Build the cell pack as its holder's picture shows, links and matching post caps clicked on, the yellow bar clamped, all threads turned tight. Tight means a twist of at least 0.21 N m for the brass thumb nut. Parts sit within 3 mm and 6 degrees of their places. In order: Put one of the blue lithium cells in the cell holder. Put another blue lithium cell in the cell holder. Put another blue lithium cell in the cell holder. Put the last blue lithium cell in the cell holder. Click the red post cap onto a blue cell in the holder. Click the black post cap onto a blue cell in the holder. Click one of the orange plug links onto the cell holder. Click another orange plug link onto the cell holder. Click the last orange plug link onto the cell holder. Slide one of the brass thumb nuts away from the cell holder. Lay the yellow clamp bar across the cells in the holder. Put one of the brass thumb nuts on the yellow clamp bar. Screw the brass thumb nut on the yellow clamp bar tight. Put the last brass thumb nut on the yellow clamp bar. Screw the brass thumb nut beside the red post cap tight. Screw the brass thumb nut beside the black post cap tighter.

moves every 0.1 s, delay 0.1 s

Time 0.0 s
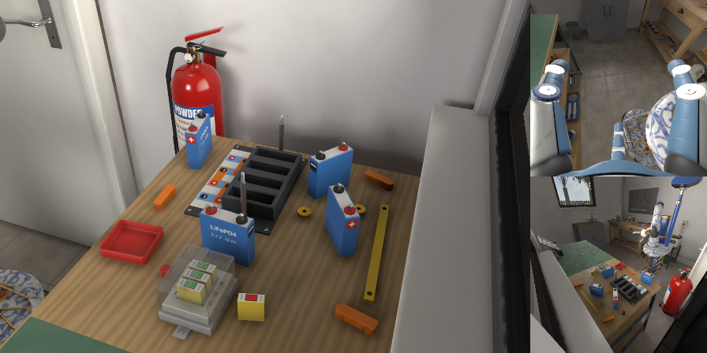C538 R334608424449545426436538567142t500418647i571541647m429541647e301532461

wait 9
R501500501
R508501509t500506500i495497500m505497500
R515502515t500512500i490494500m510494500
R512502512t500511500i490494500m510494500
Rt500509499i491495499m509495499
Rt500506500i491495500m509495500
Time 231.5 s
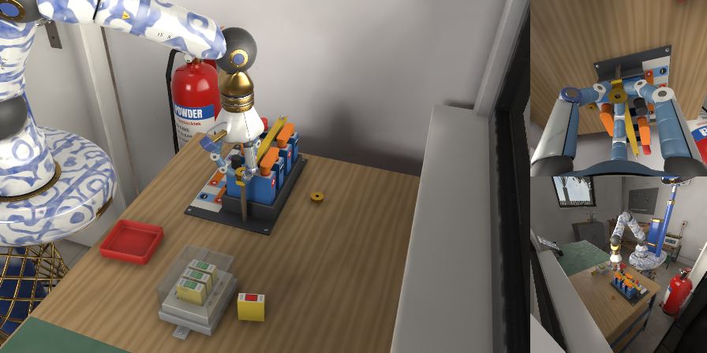C538 R490639435501600500464500593022t500481646i516508645m483512646e415547420

R500499499500560500500
R500499499501560500500
R500499499501560500500
R500499498500560500500
R500499498500560501500i481493490m519483487
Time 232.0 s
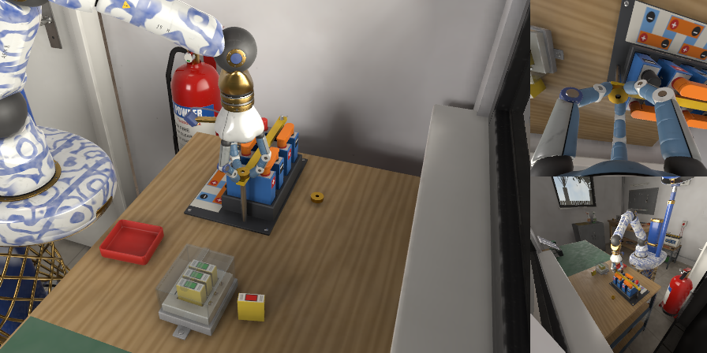C538 R490639435501600500568500573022t500481646i516508645m484512646e415544429

R499499498501560500500
R499499498501560500500
R499499498500560501500
R498499497500560501500
R498499497500561500500
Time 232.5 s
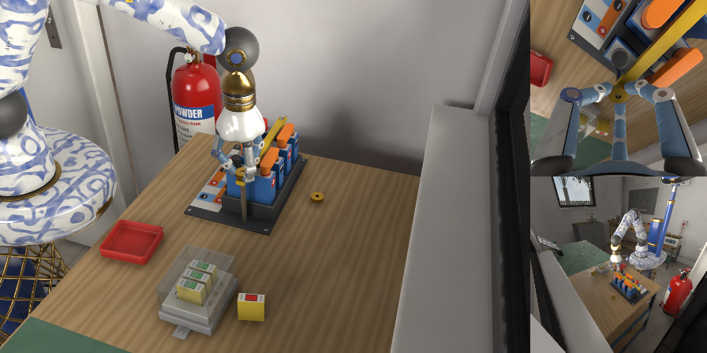C538 R490639435500600500596500472022t500481646i517508646m484512646e416543436

R497499497500560500500i479493489
R497499498501560500500
R497499498501561501500i479495490m517483488
R497499498500560501500e500500507
R496500498500560501500i478495489m517483488
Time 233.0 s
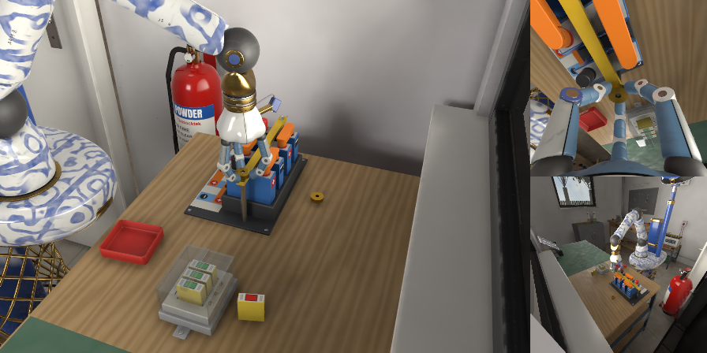C538 R490639435500600501517501401022t500481646i517508646m484512646e416542442

R496499498500560500500
R496499499501560501500
R496500500501560501500
R497500500500561501500
R497499501500556501500t501516492i481496490
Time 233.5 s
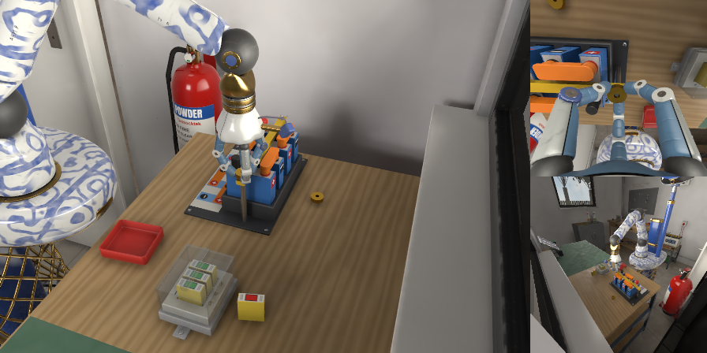C538 R490639434500600501419501441022t500479647i515508645m483510646e417542447

R497499501500536500500
R498500501500513500500
hold
hold
R499500500500500500500t501516492i483496491m520486487
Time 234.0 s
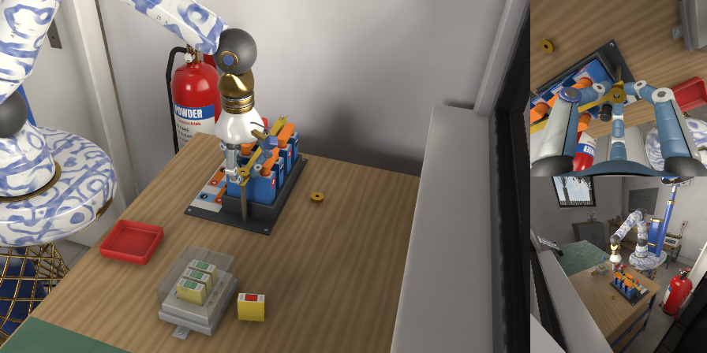C538 R490639434501600501402501481022t500480646i515508645m482509646e417542450

hold
hold
hold
R500500500500500500500
hold
Rt501516493i483495492m521486488
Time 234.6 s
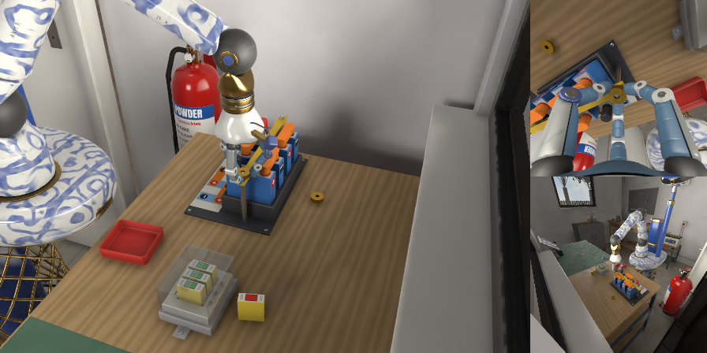C538 R490640434501600501402501482022t500480646i514509645m482510646e417542450

hold
R499499500t500511496i488496495m516490492
R498499501500498501500t500503499i496499499m505497498
R498499501500497501500t500499500i501500500m499500500
R498499501500497501500t500499499i501501499m499501500
R499498501500497500500t500499499i501501499m499501500
R500494501500497500500t500499499i502502499m498502499
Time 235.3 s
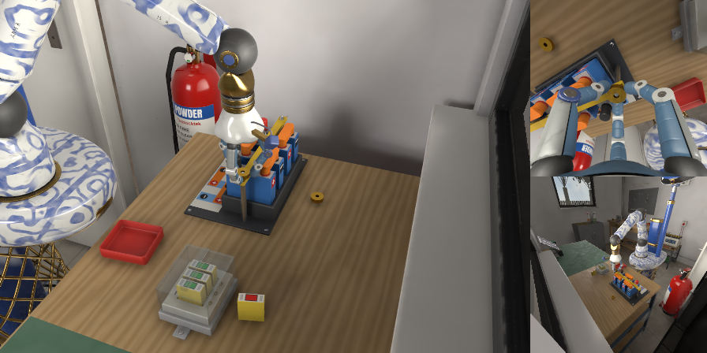C538 R490639434500600501402500479026t500477647i516509646m480510647e417542450

R501488502500496500500t500495499i506504500m495503499
R506482504499491499500t500494500i508505501m495503500
R513480506499483497500t500496500m496503500
R520482510499474494500i504502501
R526485512497467492500
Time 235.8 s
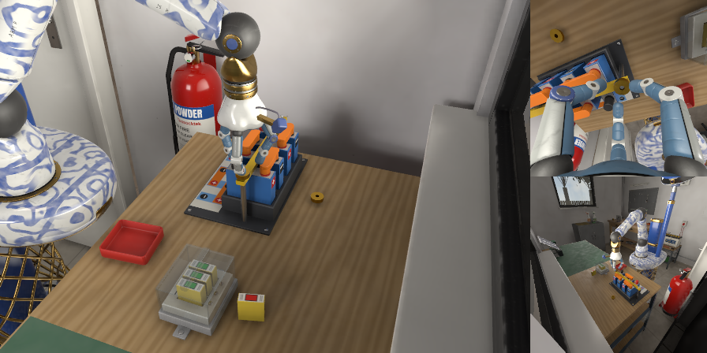C538 R492632436502600500407502464040t500471646i523514646m476513646e416541450

R530489514495463489500
R531494515494460488500
R531499514494460492500
R532506514494461497500
R533518514494462504500
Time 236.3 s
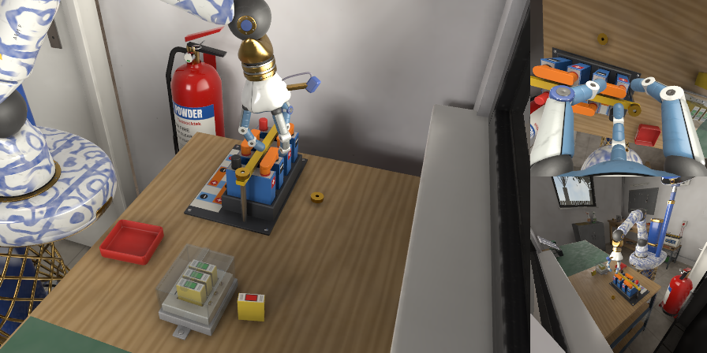C538 R508628444518598499452509413041t500471646i525514646m475514646e418543449

R531529514495463509500
R530541513496464510500
R528547512498466509500
R524546511499471507500
R520539509499477504500
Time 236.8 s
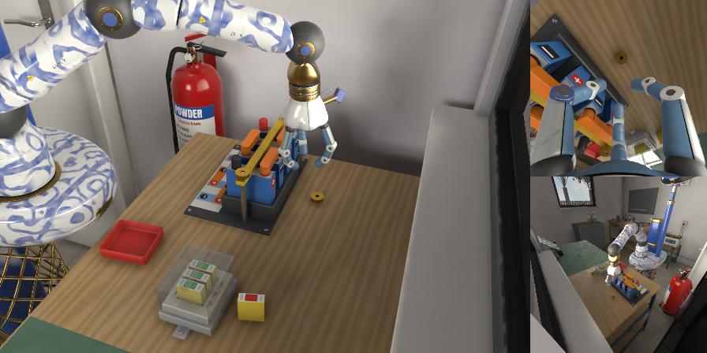C538 R524645451504600500517499401041t500471646i525514646m475514646e441567449

R514527506500484501500
R508516503500490500500
R503507501500495500500
R501502501
hold
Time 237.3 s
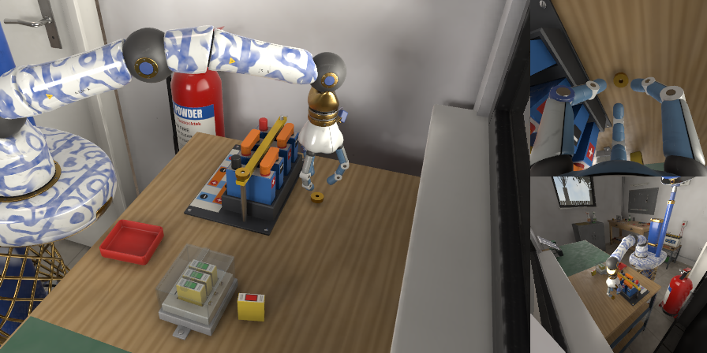C538 R530658454499600500543500410041t500471646i525514646m475514646e450585450

hold
R501507499t500498500i502501500m498501500
R501516497500501499500
R501524497
R501526498500500499500
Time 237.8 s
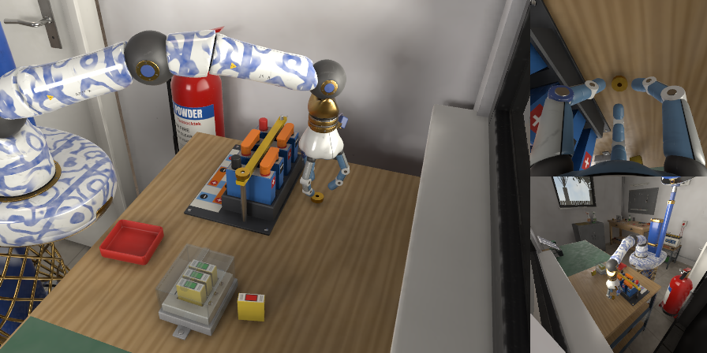C538 R530663453500600500543500410045t500470646i526515646m473515646e450586450

R501520499
R500511500
hold
R500501500
hold
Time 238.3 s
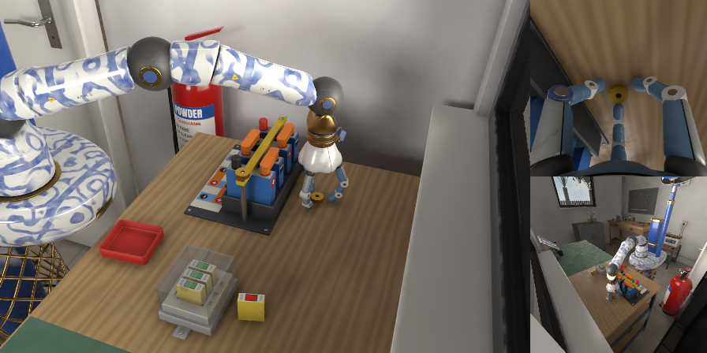C538 R531670453501600500543500410046t500469646i527515646m473515646e451588450

hold
R500499500m501500501
R500497500
hold
R500498500
hold
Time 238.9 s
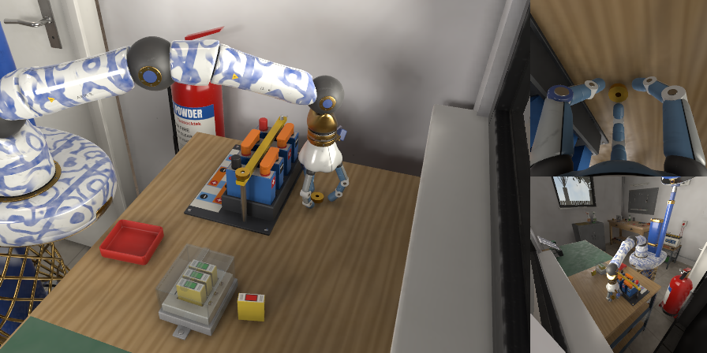C538 R531669453501600500543500410045t500469646i527515646m474515647e451588450

hold
Rt500501501i498499501m503498500
Rt500507501i493496501m508495500
Rt500511500i490494500m510494499
Rt500511500i495497500m506497500
Rt500506500i494497500m505498500
Rt500502499i496498498m504498498
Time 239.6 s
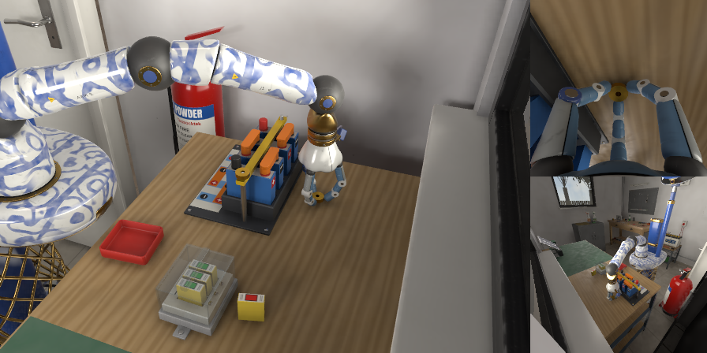C538 R531669453501600500543500410027t500479647i519511647m481511647e451588450

Rt500506496i489493494m511493494
Rt500511493i484490490m516489490
Rt500513494i483491491m517490491
R500497500t500513494i485492492
R500492500
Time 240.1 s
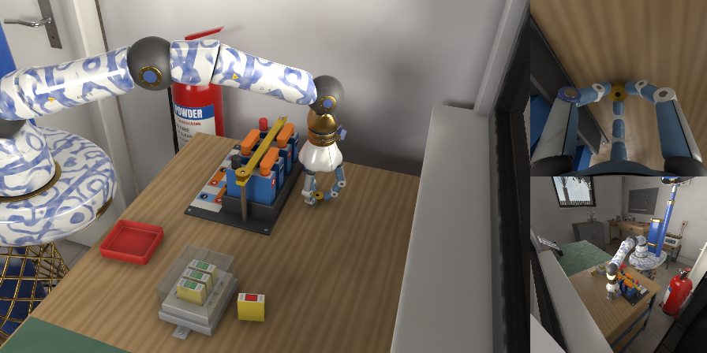C538 R531669453500600500543500410023t500480646i517510645m484510646e451588450

R499483501500497500500i485491492m515490491
R499475502500493499500
R497468505500485499500
R496463507500476499500
R495463510499466499500t500515493i483490490m518489489
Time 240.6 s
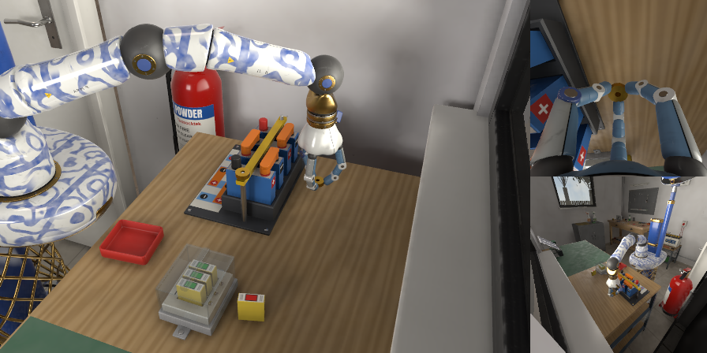C538 R530657455502600500557499418023t500480646i517510645m484509646e449583450

R493466512499459498500
R493469514498456497500
R492471514498455496500m517488490
R492475514497455495500
R493477513497455494500e484476492
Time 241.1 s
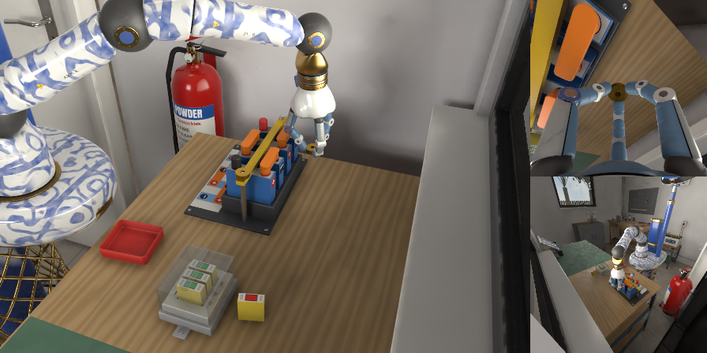C538 R527640462507600501598493481022t500480646i517509645m484509646e443570450

R493478513496455493500e484477491
R493480513495456493500e482479493
R492482514494456492500e483480494
R492485514493456492500e483481493
R493488513492456493500e487486493
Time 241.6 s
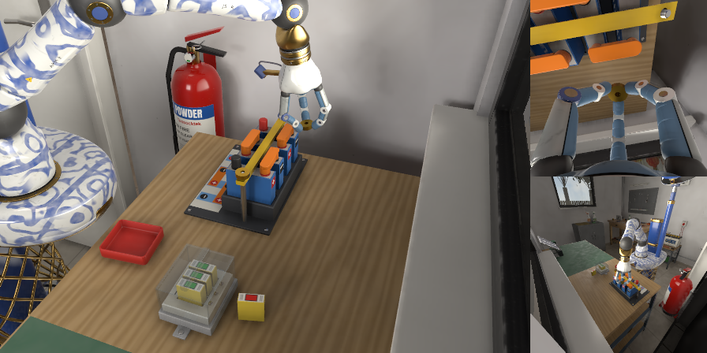C538 R523630469520598503578483560022t500480646i516509645m484509646e434557446

R494491513491457495500e491492494
R494495513490457498500
R493498514490456501500
R494500514490456504500
R494500513491456505500
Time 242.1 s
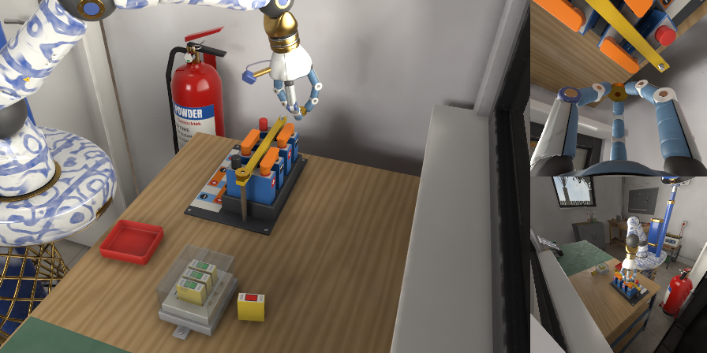C538 R519627476521598504509494599022t500480646i516509645m484509646e431554443

R494501513492456506500i484489491m517487490
R494500514492455506500
R495501514493455505500
R494501514494455505500
R494501513496455505500
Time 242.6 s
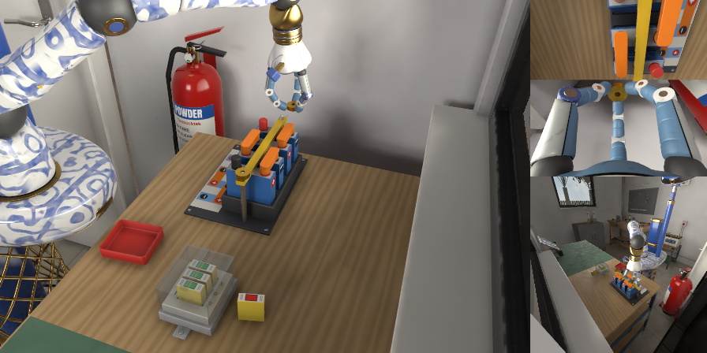C538 R516627483508600502433504574022t500480646i517509645m484509646e437561446

R494501514497455504500
R494501513497455503500
R493501514498457502500
R494501511499463501500
R496502508499470501500
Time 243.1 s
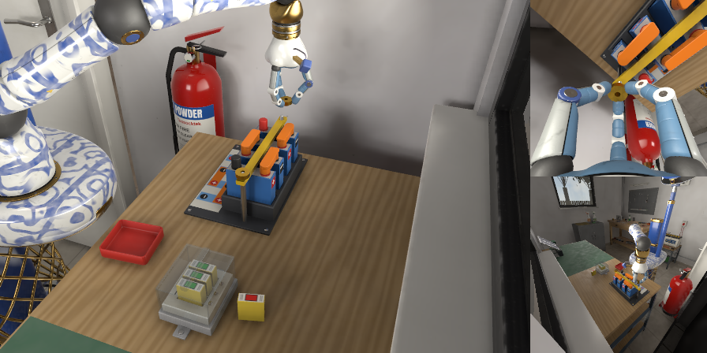C538 R512628490501600500400501502022t500480646i517509645m484509646e441567450

R497503506500481501500
R499504504500490500500
R499504501500495500500
R499503500
R500502500
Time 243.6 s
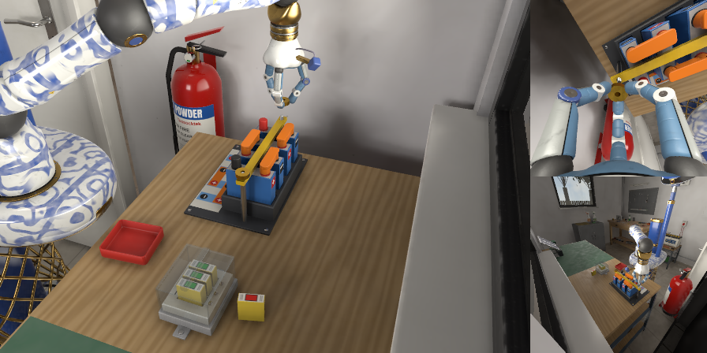C538 R511630492500600499403500476022t500480646i517509645m484509646e442568450

Rm516487489
hold
R500500500
hold
hold
R499504500
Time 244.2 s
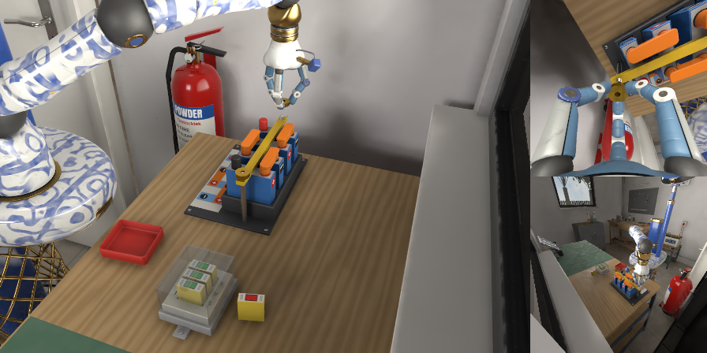C538 R511630492500600499403500476022t500480646i517509645m483508646e442568450

R498508500
R498512500e501503493
R498513500
R499511500
R500508500
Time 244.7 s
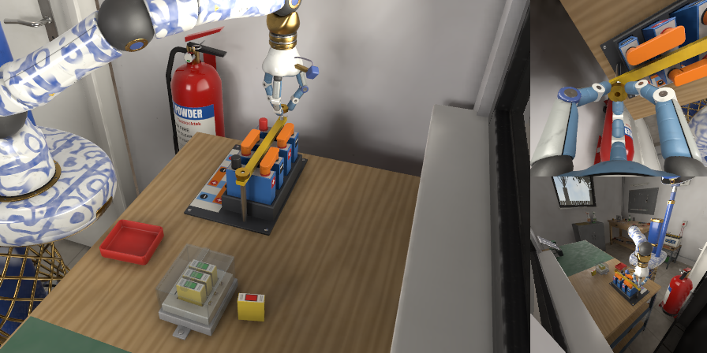C538 R510635492500600499403499476022t500480646i517509645m483508646e443569448

R500506500i485489492m516487490
R500505500
hold
hold
R500500500500512500500
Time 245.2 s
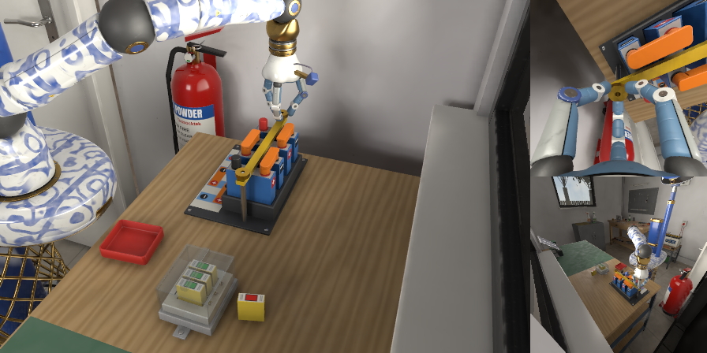C538 R510638492500600499403500476023t500480646i517509646m484509646e443570448

R499500499500525500500
R499500499500541500500
R500500499501553500500
R500500500501559500500
R500500499500560500500
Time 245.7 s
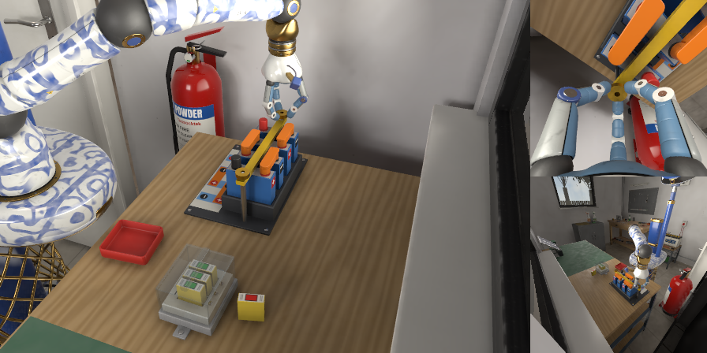C538 R510638492500600500405500531023t500479646i517508646m483508646e441567450

R500501499500560501500
R500500499501561500500t500517492m516486489
R500500498500561500500
R499500498500560501500
R499500499501560501500e498498506
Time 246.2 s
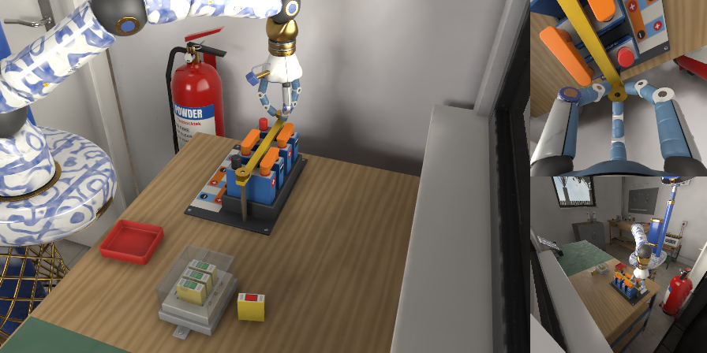C538 R511638493500600500486500599023t500480646i516509646m483509646e439564455

R499500498501561501500
R499501498500561501500
R499501499500561501500
R498500499500560500500
R498500499500560501500
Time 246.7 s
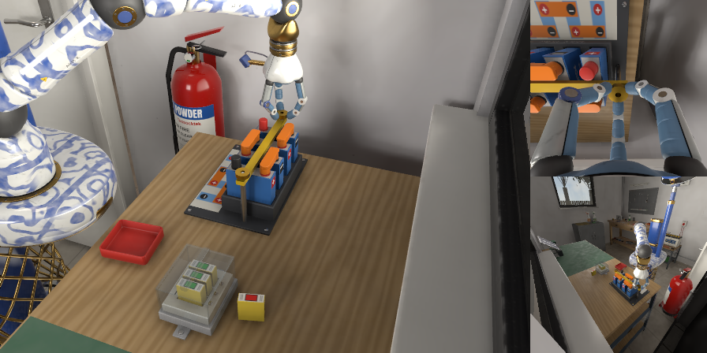C538 R511638492500600500583500556022t500481645i516510646m483509646e438563459

R498501499500560501500
R498501499500561501500
R498501499500561500500
R498501500501560500500
R498501500501560501500
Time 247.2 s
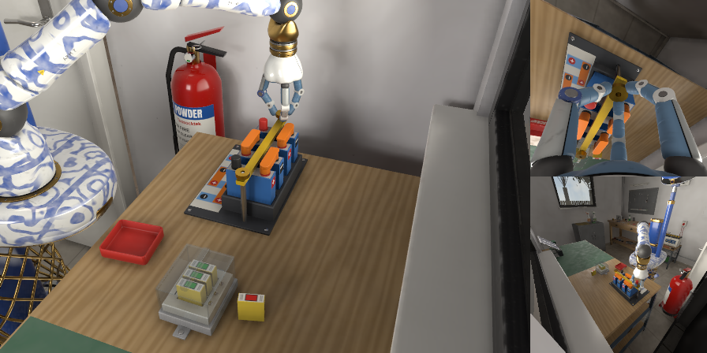C538 R511638492500600500587500450022t500481645i517510646m484509646e435561464

R498501500500560501500
R498501500500560501500
R498501500500560501500
R498501500500560501500
R499501501500561501500e497500508
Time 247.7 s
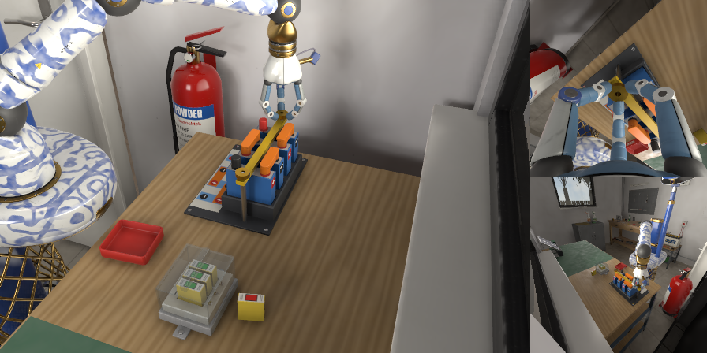C538 R511638492500600500494501400022t500480646i518509646m484509645e433560470

R499501501500560500500
R499501501500556500500
R499501500500536501500
R500501500501513501500
hold
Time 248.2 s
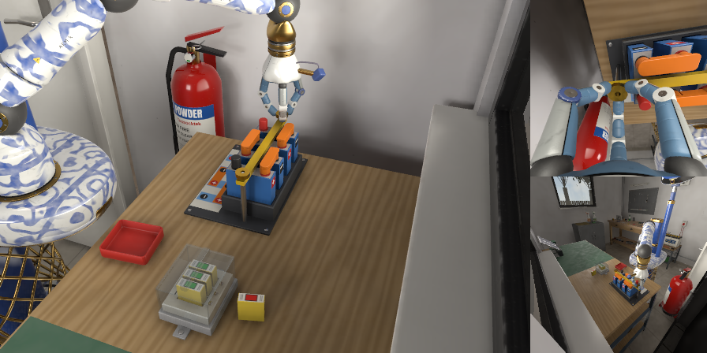C538 R510638492500600500414500449022t500480646i517508646m484509645e432561474

R499500500500500500500
Rt500516492i484490491m514485490
hold
R500501500500499500500t500512495i488493494m512490493
R500501501500497500500t500505498i496497498m504497498
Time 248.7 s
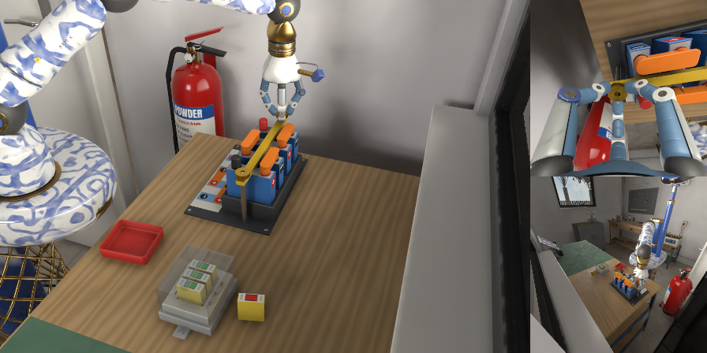C538 R510638492500600500413500451023t500479646i517508646m483508645e432560474

R500501501500493500500t500499500i501500500m500501500
R500501500500487500500t500499500i501500500m499501500
R500500500500479500500t500498500i502500500m499501500
R500499500500465500500t500498500i502500500m498501500
R500498500500451500500t500497500i503501500m497502500
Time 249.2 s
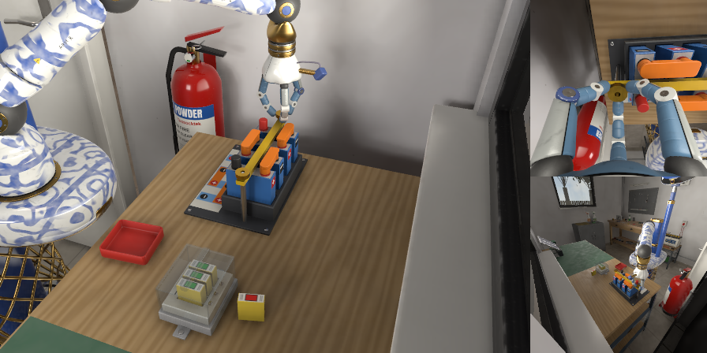C538 R510638492500600500424500435027t500477646i519510646m482509646e432560473

R500497500500444500500
R500497500500443499500t500499500i503502500m497502500
R500498500500444499500t500499500i502502500
R500499500499443500500m498502500
R500500500499443500500i501502500
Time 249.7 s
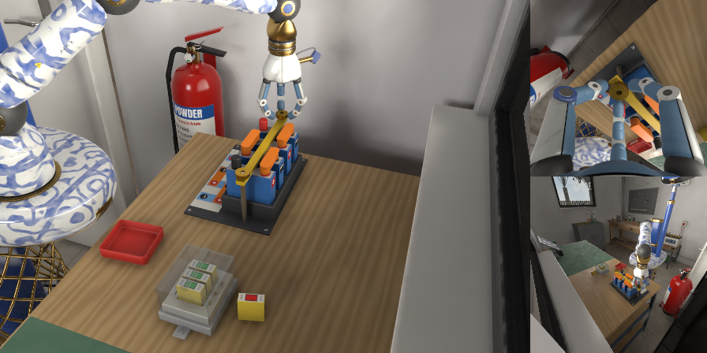C538 R510637492500600500512500401034t500474646i523512646m478512646e433560468

R500500500500443500500m499501501
R499500499500444500500
R500500500500444500500
R500500500500443500500
R500499500500443500500
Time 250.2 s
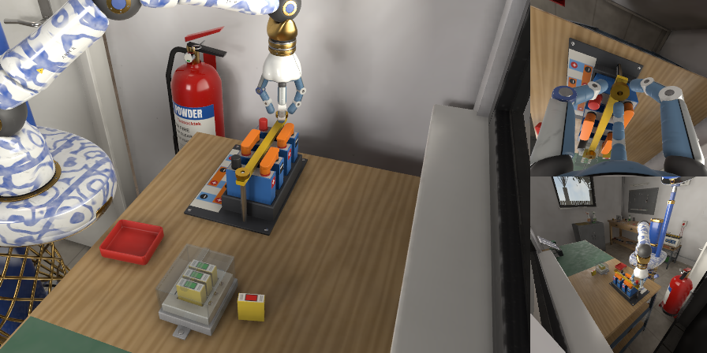C538 R510638492500600500592500460037t500473646i524513646m477513647e435561464

R500499500500443500500
R500500500500443499500e504503488
R500500500500443499500
R499500499499443500500
R500500500499443500500
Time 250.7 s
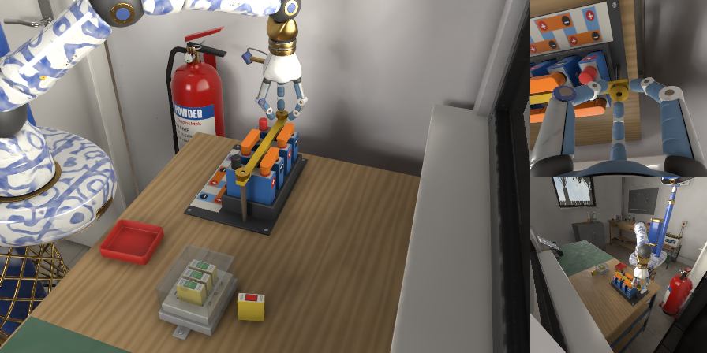C538 R510637492500600500580500560037t500473646i524514646m477513647e437562458

R500500500500444500500
R500499500500443500500
R500500500500443499500
R500500500500443499500
R499500499499444500500
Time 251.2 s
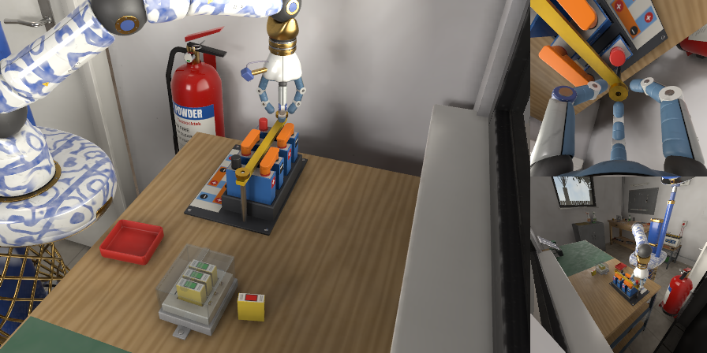C538 R510638492500600500487500599037t500473646i524514646m477513647e439564454

R499500500499444500500
R500500500500444500500
R500501500500443499500
R500501500500443499500e505507489
R500502500500443500500
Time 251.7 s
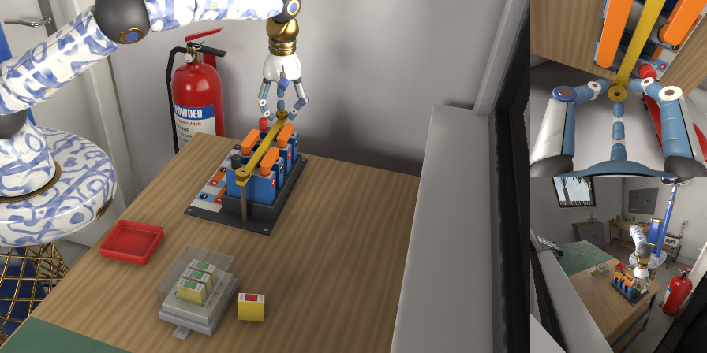C538 R510638492500600500408500539037t500473646i524514646m477513647e441567450

R500502499500447500500
R500501500500466499500
hold
R500500500500498500500
hold
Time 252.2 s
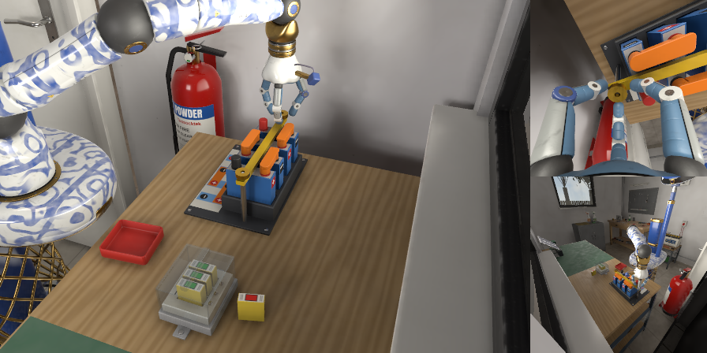C538 R510638492501600500405501468037t500473646i524514646m477513647e443569447

hold
R499499500500502500500t500502500i498499500m503499500
R499499500500504500500t500508500i493496500m505497500
R500500500500505500500t500507500i491495500
R500500500500507500500t500502500i496498500m505497500
